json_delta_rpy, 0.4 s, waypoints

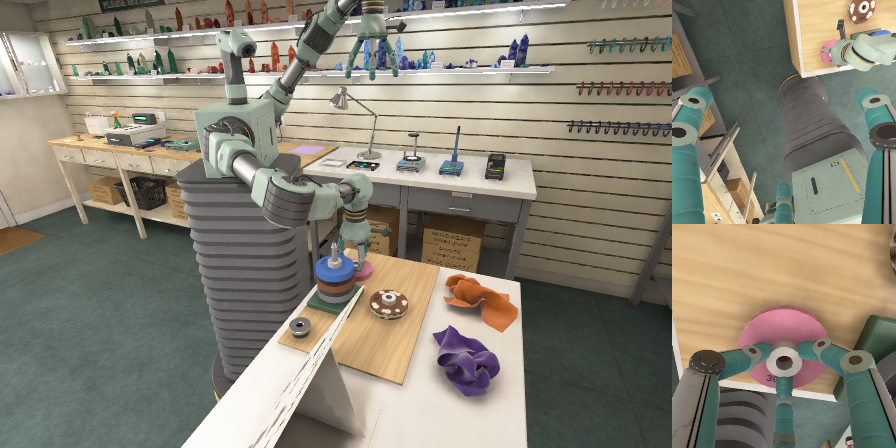R 409 -253 43, 0 0 -100, -63 -78 0, 30, tips 0 -23 146, 20 11 146, -20 11 146. L 453 -31 557, 0 0 -100, 0 -100 0, 142, tips 0 82 147, 71 -41 147, -71 -41 147. Base. Camera 439 -1125 604, -9 89 -44, 100 8 -3

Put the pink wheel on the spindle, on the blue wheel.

{"right": {"position": {"x": -0.2, "y": -1.2, "z": 52.7}, "grip": 0.10, "thumb": {"thumb_x": 0.0, "thumb_y": 16.4, "thumb_z": -7.8}, "index": {"index_x": -19.9, "index_y": -11.0, "index_z": -11.4}, "middle": {"middle_x": 19.8, "middle_y": -12.0, "middle_z": -10.8}}, "left": {"position": {"x": -0.2, "y": 0.4, "z": 0.1}, "rotation": {"roll": -0.1, "pitch": -0.1, "yaw": 0.0}}}
